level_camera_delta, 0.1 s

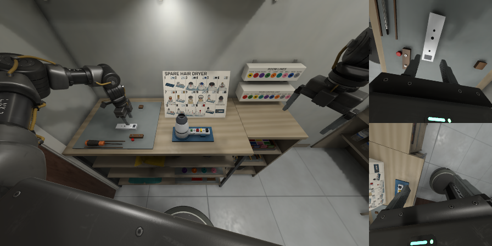R 396 300 281, 0 100 0, 52 0 -86, 110. L -335 559 506, 1 100 0, 1 0 100, 50. Base. Camera 642, 0 76 65, 100 0 0

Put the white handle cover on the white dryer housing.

R501500500 L474523495500500500500 B500500500
